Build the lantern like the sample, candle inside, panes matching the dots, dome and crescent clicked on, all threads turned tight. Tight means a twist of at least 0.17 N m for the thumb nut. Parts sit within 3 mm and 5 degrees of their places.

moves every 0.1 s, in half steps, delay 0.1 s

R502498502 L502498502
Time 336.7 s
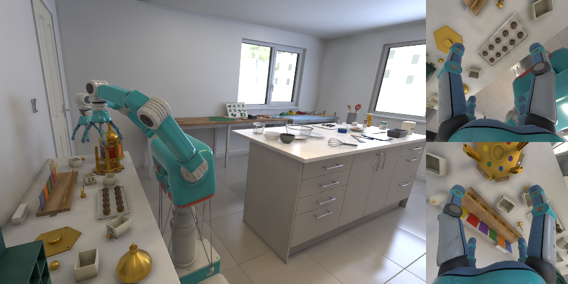C515 R324580547499600500550500414126t500427623i572500623m500572623r428500623e356542610 L383563475501600500450501587126t500573623i573500623m500427623r427500623e447527449

R502492502 L502492502
R502482502e494498503 L502482502e492500485
R504468501e490488504 L504470501e486494478
R502458502e492476503 L504460501e487484482
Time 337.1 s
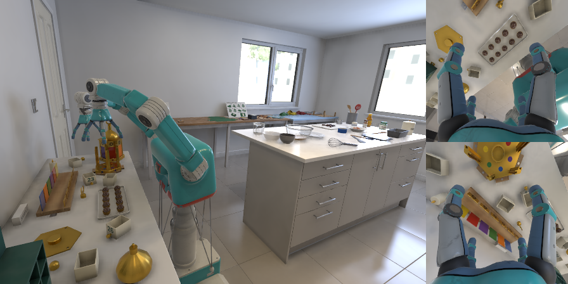C515 R324576547499600500550500413126t500427623i572500623m500572623r428500623e355540611 L383559476501600500450501587126t500573623i573500623m500427623r427500623e445526446

R502450502500500502500e496470499 L504450501e488478490
R502446502e495468497 L502444502e487476496
R502448500e497468496 L500448500e490474498
R500454500e498468498 L500454500e493472497
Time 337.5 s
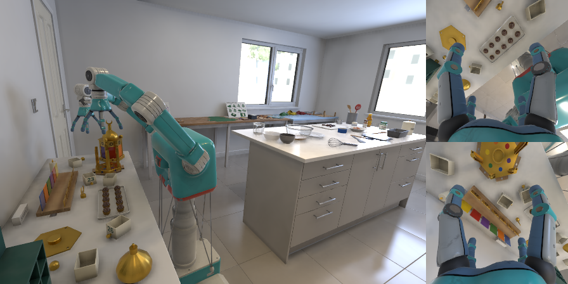C515 R324565547499600500550500414126t500427623i572500623m500572623r428500623e355533610 L383548476501600500450501587126t500573623i573500623m500427623r427500623e443521445

R502458502e498468500 L502458502e495470497
R502458502e498466500 L502458502e495470497
R502458500e500464498 L500458502e495468497
R500456500e498464498 L500456500e496468499
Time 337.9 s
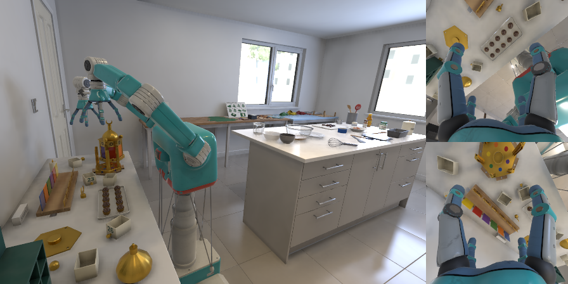C515 R324556547499600500550500414126t500427623i572500623m500572623r428500623e354526610 L383539476501600500450501587126t500573623i573500623m500427623r427500623e442514445

R500454500e498466498 L502454500e494468499
R500456502e498466498 L502454502e494470499
R502458502e498468498 L500458502e493470497
R502458500e496468499 L500460500e493470497
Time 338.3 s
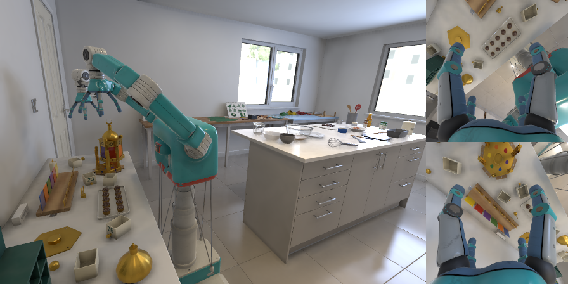C515 R324547547499600500550500414126t500427623i572500623m500572623r428500623e354518609 L383529476501600500450501587126t500573623i573500623m500427623r427500623e440507445

R500460500e496470499 L500460500e493472495
R500468500500500498500e494472501 L502468500e493476491
R502480500e494484501 L502480502e493486491
Re494500501 L500490500e493500495
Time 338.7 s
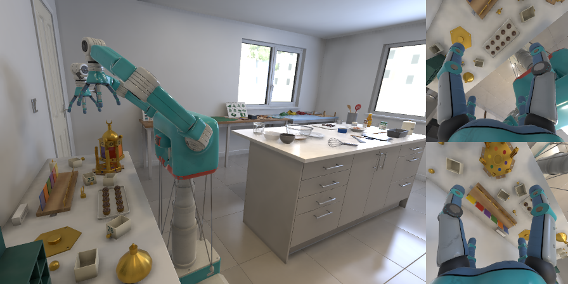C515 R324540547500600500550500413126t500427623i572500623m500572623r428500623e353512609 L383523476501600500450501587126t500573623i573500623m500427623r427500623e438501443

hold
R500496502
hold
hold
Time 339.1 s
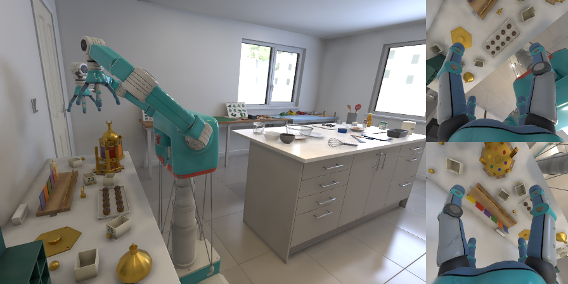C515 R323540547500600500550500413126t500427623i572500623m500572623r428500623e352513609 L382523475501600500450501587126t500573623i573500623m500427623r427500623e438502443

L509496493
L518498483e521494480
L529498467e540484471
L539494453e555478465
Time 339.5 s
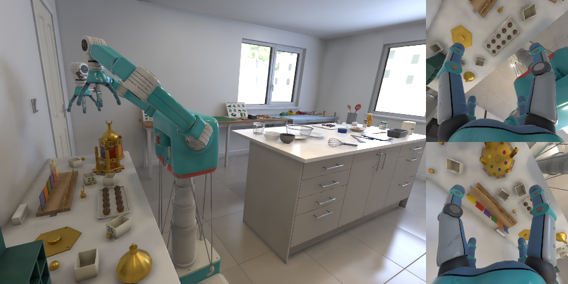C515 R323540547500600500550500414126t500427623i572500623m500572623r428500623e352513609 L386523471501600500450501587126t500573623i573500623m500427623r427500623e442500440

L550496442e569476461
L556496431e581478459
L559496424e576492456
L561496424e570506453
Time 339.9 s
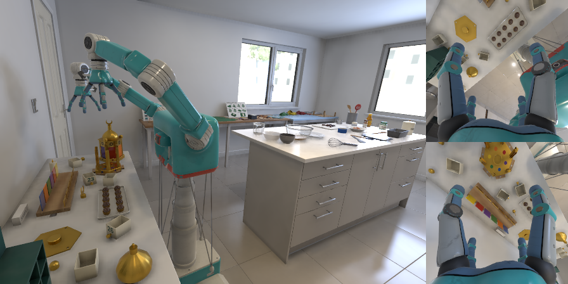C515 R324540547500600500550500414126t500427623i572500623m500572623r428500623e352513609 L397523456501600500450500587126t500573623i573500623m500427623r427500623e459497430

L561498424e573504460
L561498424e572506467
L562496428e565514466
L558498428e558520467
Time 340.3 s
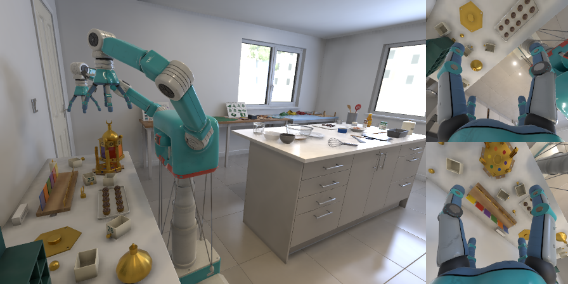C515 R324540547500600500550500414126t500427623i572500623m500572623r428500623e352513609 L411523440501600500450500587126t500573623i573500623m500427623r427500623e474499422

L551498435e551516476
L543498449e545508489
L531496465e534504495
L521496479
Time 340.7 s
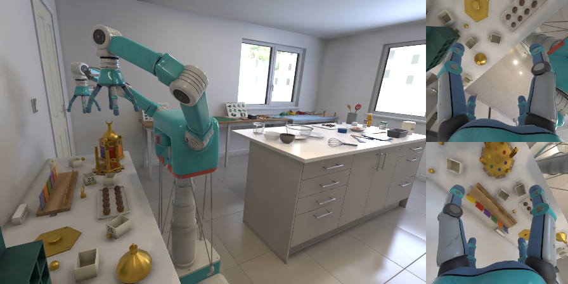C515 R324540547500600500550500413126t500427623i572500623m500572623r428500623e352513609 L420523428501600500450500587126t500573623i573500623m500427623r427500623e484501419

L510496488
hold
hold
hold
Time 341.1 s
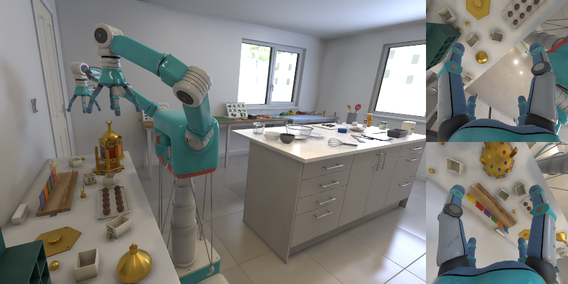C515 R324540547500600500550500414126t500427623i572500623m500572623r428500623e352513609 L421523426501600500450500587126t500573623i573500623m500427623r427500623e485502418

hold
hold
L502496502
L503494504
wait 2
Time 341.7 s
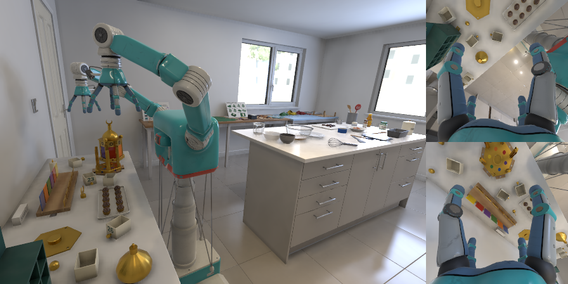C515 R324540547500600500550500414126t500427623i572500623m500572623r428500623e352513609 L421523427501600500450500587126t500573623i573500623m500427623r427500623e485501418

hold
L502498500 B501500504
B504500517
B507500535
R502498498 B510501550
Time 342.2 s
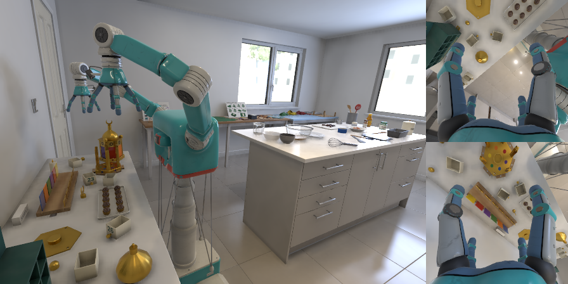C515 R322540543500600499553500415126t500427623i572500623m500572623r428500623e347513603 L424523425501600500448501585126t500573623i573500623m500427623r427500623e489501419

R501498496 L502498498 B513503559
R499500496 L502498498 B514504563
B513506557
B512508544
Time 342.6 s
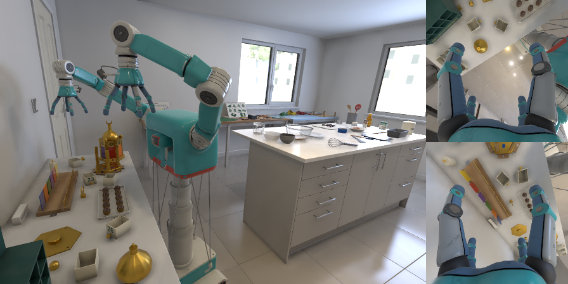C515 R320540513500600500569500427126t500427623i572500623m500572623r428500623e332513576 L442523418501600501432500573126t500573623i573500623m500427623r427500623e508502425

B509510528
L498498500 B506512513
R501496508 L499498504
hold
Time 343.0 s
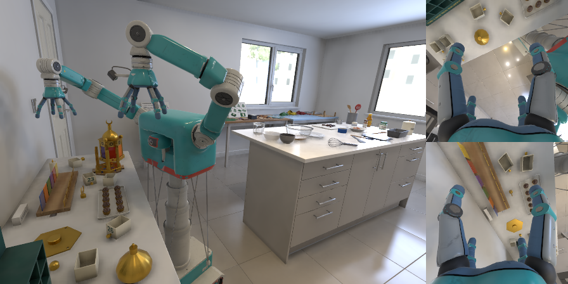C515 R319541499500600500574500433126t500427623i572500623m500572623r428500623e327513568 L449523415501600501426500567126t500573623i573500623m500427623r427500623e512501427

L503496506
hold
hold
hold
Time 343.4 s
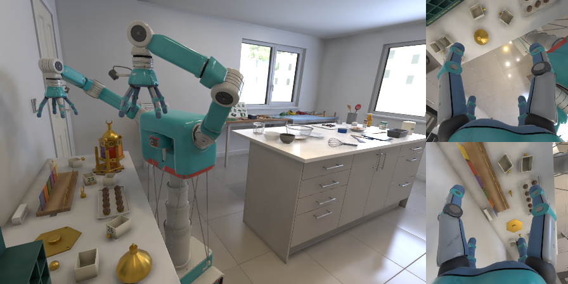C515 R319540501500600500574500433126t500427623i572500623m500572623r428500623e328513569 L449523416501600501426500568126t500573623i573500623m500427623r427500623e512501427

hold
hold
hold
hold
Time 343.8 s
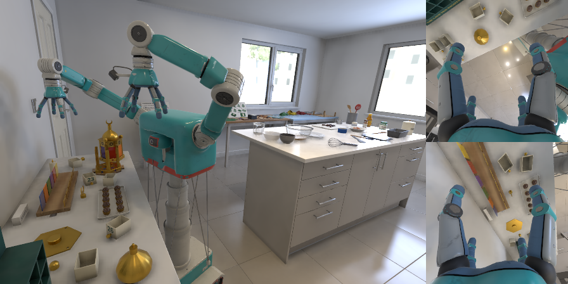C515 R320540501500600500574500433126t500427623i572500623m500572623r428500623e328513568 L449523416501600501426500567126t500573623i573500623m500427623r427500623e512501428

R493506507t500507500i494500500m500494500r506500500 B500500500
R484518517t500512500i488500500m500488500r512500500
R475530532500498500500t500511500i489500500m500489500r511500500
R458544541500496500500t500509499i490500499m500490499r510500499
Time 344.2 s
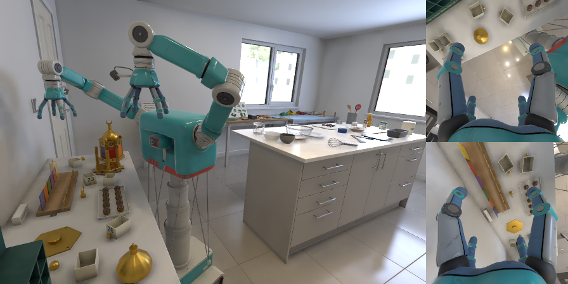C515 R318543503500600499575500434114t500436624i564500624m500564624r436500624e326515572 L450523417501600500426500567126t500573623i573500623m500427623r427500623e513501428

R445560549500496500500t500506500i490500500m500490500r510500500
R442566558500496500500t500505500i489500500m500489500r511500500 L498498502
R443566562500496500500t500505500i488500500m500488500r512500500
R441568560500494500500t500506500i489500500m500489500r511500500
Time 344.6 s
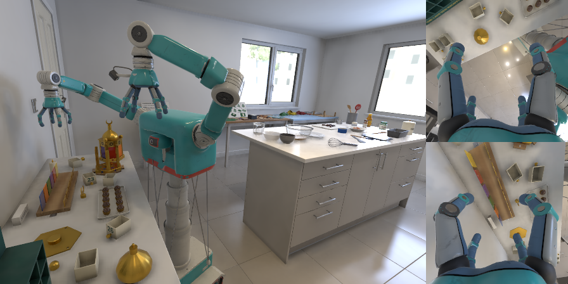C515 R305557514500600500577500436094t500444623i552500623m500552623r448500623e322523583 L449523416501600501426500567126t500573623i573500623m500427623r427500623e513501428

R438570558500494500500t500507500i496500500m500496500r504500500
R440568558500494500500t500508500i496500500m500496500r504500500
R440568558t500509500
R440568558500496502500t500508500i482500497m500482497r518500497
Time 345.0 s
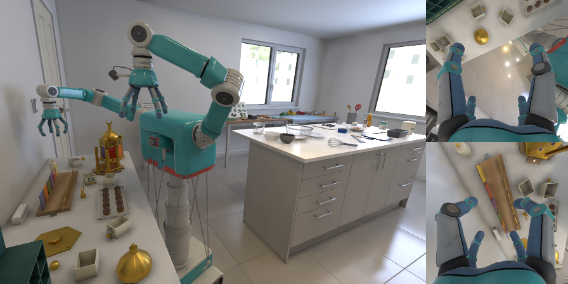C515 R291573526501600500580499439078t500453623i544500623m500544623r456500623e321529593 L449523416501600501426500567126t500573623i573500623m500427623r427500623e512501428

R440568558500494502500t500501500i498500500m500498500r502500500
R440568558500494500500t500501500i502500500r498500500
R440568558500494500500m500507501
R440568558e497520507
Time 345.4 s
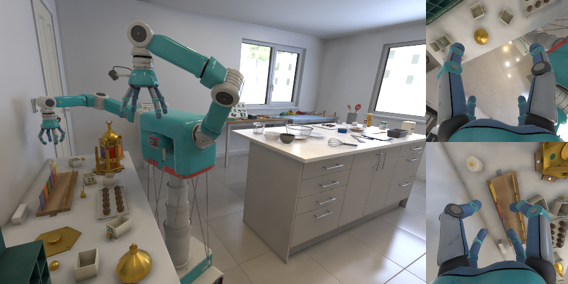C515 R277589539500600500582500443069t500457623i540500623m500540623r460500623e321535597 L449523416501600501426500567126t500573623i573500623m500427623r427500623e512501428

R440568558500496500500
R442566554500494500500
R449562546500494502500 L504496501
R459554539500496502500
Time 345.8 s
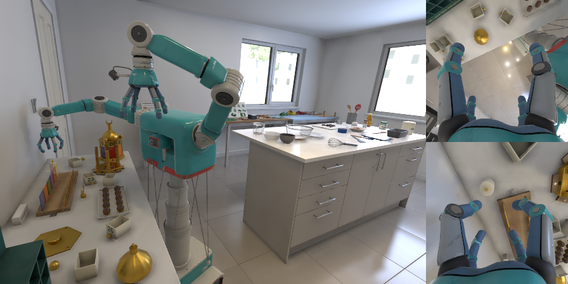C515 R264604551501600500584499446070t500458623i542500623m500542623r458500623e319541596 L449523416501600501426500567126t500573623i573500623m500427623r427500623e512502428

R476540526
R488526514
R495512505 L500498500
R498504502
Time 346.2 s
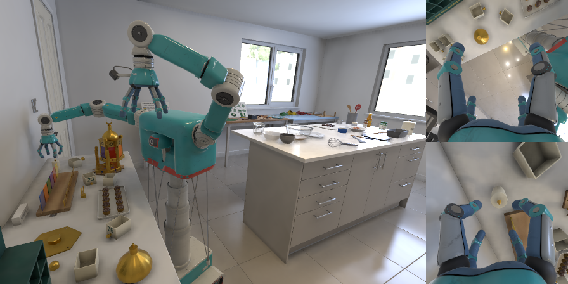C515 R259613556500600500585500447070t500458623i542500623m500542623r458500623e318545595 L449523416501600501426500567126t500573623i573500623m500427623r427500623e512502428

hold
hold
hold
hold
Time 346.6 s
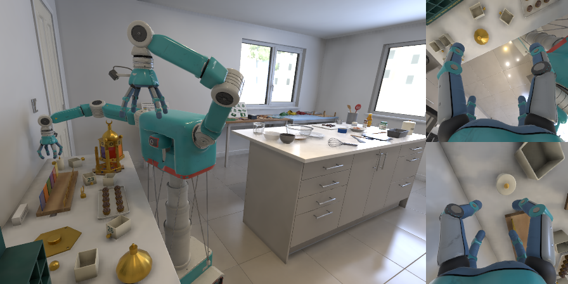C515 R259613556500600500585500447070t500458623i542500623m500542623r458500623e318545595 L449523416501600501426500567126t500573623i573500623m500427623r427500623e512502428

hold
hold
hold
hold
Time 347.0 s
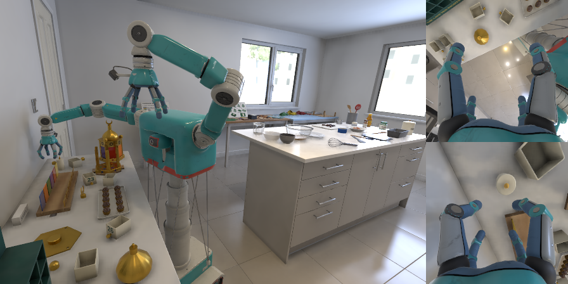C515 R259613556500600500585500447070t500458623i542500623m500542623r458500623e318545595 L449523416501600501426500567126t500573623i573500623m500427623r427500623e512502428

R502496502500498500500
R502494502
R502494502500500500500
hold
